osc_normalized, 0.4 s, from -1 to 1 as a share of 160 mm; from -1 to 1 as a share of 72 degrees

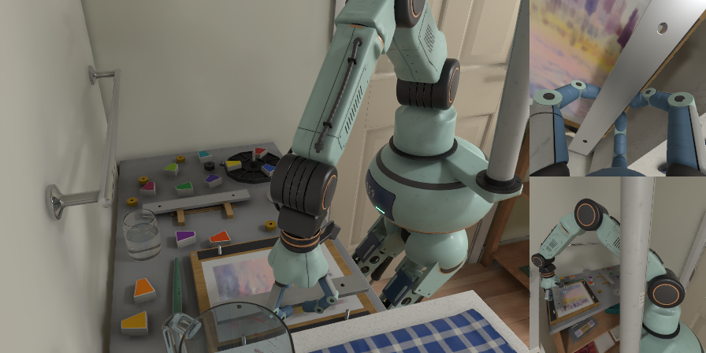R 423 356 879, 0 -4 -100, -1 100 -4, 36, tips 0 -35 136, 16 15 130, -16 14 129. Base. Camera 598 806 1425, -23 -83 -51, -96 26 0

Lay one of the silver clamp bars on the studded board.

[0.000, 0.155, -0.083, 0.002, 0.007, 0.006, 0.70, 0.000, 0.000, 0.000, 0.000, 0.000, 0.000, 0.000, 0.000, 0.000, 0.000, 0.000, 0.000]
